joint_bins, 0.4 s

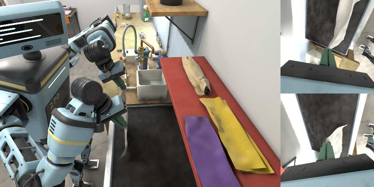R joints 93 42 -39 110 -105 113 -54, 495 -235 257, 43 14 -89, -85 -29 -45, 2. L joints 135 8 -92 95 93 -93 4, 458 -20 259, 45 7 -89, -88 -12 -45, 2. Torso joints 484. Base. Camera 590 -599 746, -6 74 -67, 100 9 0

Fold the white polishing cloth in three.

131 129 126 127 130 127 129 0 129 128 129 126 129 127 126 0 128 128 128 128
